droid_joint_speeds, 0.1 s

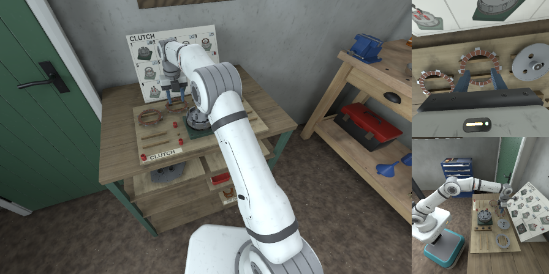R joints -31 50 55 0 75 8, 659 358 57, -1 0 -100, 39 -92 0, 48. Torso joints 401. Camera 1 157 569, 65 6 -76, 10 -100 0

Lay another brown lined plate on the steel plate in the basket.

[0.00, 0.02, 0.11, 0.00, -0.13, 0.00, 0.57, 0.000]
